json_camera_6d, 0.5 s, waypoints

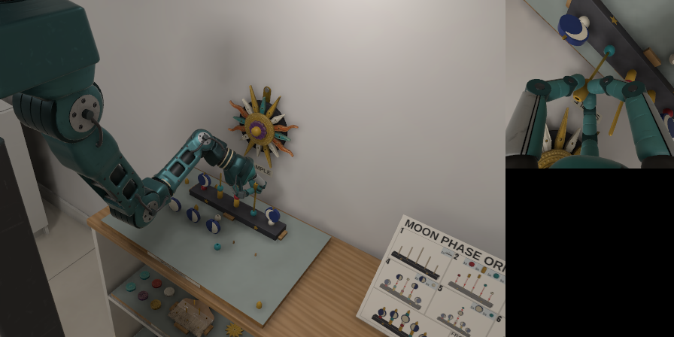R 1 63 1283, 36 53 77, -87 -11 49, 9, tips 0 -16 152, 5 3 146, -14 8 152. Base. Camera 952, 8 -81 -58
{"arm": {"position": [0.001, 0.063, 1.283], "rotation": [-0.342, 0.842, -0.417, -0.867, -0.112, 0.485], "gripper": 0.009, "thumb": [0.000, -0.016, 0.152], "index": [0.005, 0.003, 0.146], "middle": [-0.014, 0.008, 0.152]}, "base": [0.000, 0.000, 0.000]}

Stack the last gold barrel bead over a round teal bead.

{"arm": {"position": [-0.002, 0.101, 1.310], "rotation": [-0.342, 0.842, -0.417, -0.867, -0.112, 0.485], "gripper": 0.000, "thumb": [0.000, -0.007, 0.148], "index": [0.005, 0.002, 0.146], "middle": [-0.004, 0.000, 0.146]}, "base": [0.000, 0.000, 0.000]}
